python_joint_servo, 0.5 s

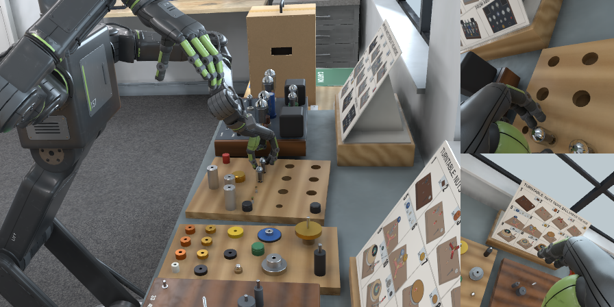R joints 130 65 -85 106 -93 104 -128, 422 -339 453, 0 0 -100, 97 -26 0, 96, tips 15 -12 123, 21 106 124, 4 106 125, -13 107 122, -28 104 102. L joints 81 27 -103 103 45 -94 122, 495 124 53, 1 -1 -100, -77 -64 0, 34, tips 14 -22 124, 24 -72 125, 7 -71 125, -10 -40 66, -21 -39 59. Torso joints 441. Base. Camera 650 -1253 735, -16 89 -42, 99 14 -7
right.servo_j([2.271, 1.143, -1.476, 1.853, -1.619, 1.818, -2.239])
right.gripper.move(0.096)
right.move_thumb(0.015, -0.012, 0.123)
right.move_index(0.021, 0.106, 0.124)
right.move_middle(0.004, 0.106, 0.125)
right.move_ring(-0.013, 0.107, 0.122)
right.move_little(-0.028, 0.104, 0.102)
left.servo_j([1.406, 0.464, -1.798, 1.794, 0.790, -1.641, 2.130])
left.gripper.move(0.034)
left.move_thumb(0.014, -0.022, 0.124)
left.move_index(0.024, -0.072, 0.125)
left.move_middle(0.007, -0.071, 0.125)
left.move_ring(-0.010, -0.040, 0.066)
left.move_little(-0.021, -0.039, 0.059)
torso.move(0.441)
base.move(0.000, 0.000, 0.000)

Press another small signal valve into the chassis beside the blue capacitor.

left.gripper.move(0.018)
left.move_thumb(0.015, -0.030, 0.124)
left.move_index(0.024, -0.064, 0.125)
left.move_middle(0.007, -0.062, 0.125)
left.move_ring(-0.010, -0.039, 0.066)
